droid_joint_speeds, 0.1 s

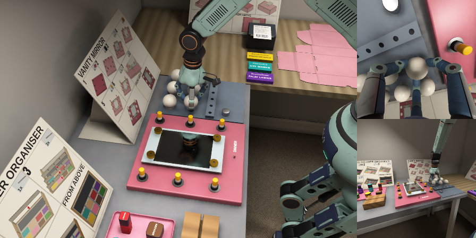R joints 11 42 93 2 37 -51, 516 -111 53, 0 -1 -100, 78 62 0, 42, tips 0 -28 146, 26 15 146, -25 14 146. Torso joints 277. Base. Camera 407 822 841, 12 -72 -68, -99 -17 1

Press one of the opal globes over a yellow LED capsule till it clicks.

[-0.17, -0.25, -0.04, -0.05, 0.28, 0.21, 0.81, 0.000, 0.000, 0.000, 0.000, 0.000, 0.000, 0.000, 0.000, 0.000, 0.000, 0.000, 0.000, 0.00]
